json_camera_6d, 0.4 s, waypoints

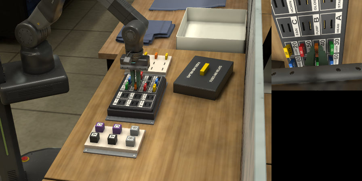R 1 -28 1833, 4 87 50, -97 -8 21, 8. Base. Camera 963, -4 -87 -50
{"arm": {"position": [0.001, -0.028, 1.833], "rotation": [-0.221, 0.493, -0.842, -0.974, -0.075, 0.212], "gripper": 0.008}, "base": [0.000, 0.000, 0.000]}

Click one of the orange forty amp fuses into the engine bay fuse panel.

{"arm": {"position": [0.001, -0.012, 1.842], "rotation": [-0.229, 0.493, -0.840, -0.972, -0.080, 0.219], "gripper": 0.000}, "base": [0.000, 0.000, 0.000]}
